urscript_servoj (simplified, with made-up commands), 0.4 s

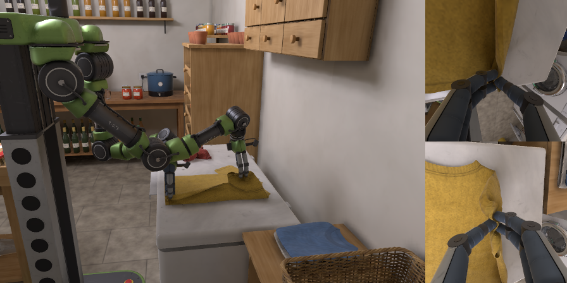R joints -14 38 76 19 -102 107, 683 -81 957, 13 -32 -94, 0 -94 33, 0, tips 0 -7 146, 12 5 147, -12 5 148. L joints -30 -3 115 52 -76 124, 386 -105 892, 0 -37 -93, 0 -93 37, 0, tips 0 6 145, 12 -5 147, -12 -5 147. Torso joints 617. Base. Camera 389 -1193 1484, 14 94 -32, 99 -15 1
right: servoj([-0.2506, 0.6630, 1.3238, 0.3342, -1.7753, 1.8614])
right: rq_move(255)
right: set_thumb([0.000, -0.007, 0.146])
right: set_index([0.012, 0.005, 0.147])
right: set_middle([-0.012, 0.005, 0.148])
left: servoj([-0.5264, -0.0506, 1.9998, 0.9014, -1.3300, 2.1638])
left: rq_move(255)
left: set_thumb([0.000, 0.006, 0.145])
left: set_index([0.012, -0.005, 0.147])
left: set_middle([-0.012, -0.005, 0.147])
set_torso([0.617])
set_base([0.000, 0.000, 0.0000])

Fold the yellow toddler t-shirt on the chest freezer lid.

right: servoj([-0.3541, 0.6731, 1.2151, 0.2119, -1.6643, 1.8784])
right: set_thumb([0.000, 0.021, 0.128])
right: set_index([0.012, -0.017, 0.134])
right: set_middle([-0.012, -0.021, 0.133])
left: servoj([-0.4542, -0.1027, 1.9873, 1.0439, -1.2946, 2.0414])
left: set_thumb([0.000, -0.023, 0.127])
left: set_index([0.012, 0.018, 0.134])
left: set_middle([-0.012, 0.017, 0.134])
set_base([0.000, 0.000, -0.0003])
